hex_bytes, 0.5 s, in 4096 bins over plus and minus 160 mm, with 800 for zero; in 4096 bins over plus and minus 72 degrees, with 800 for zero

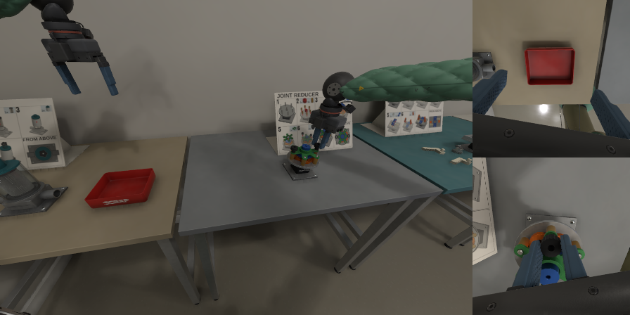R 325 318 539, 1 100 0, 46 0 -89, 25. L -420 109 495, -1 100 0, 100 1 -8, 110. Base. Camera 451, 0 58 81, 100 0 0

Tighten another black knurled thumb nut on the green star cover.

7F97FF8017F9803AAFAE77FC7FA800800800800000800800800
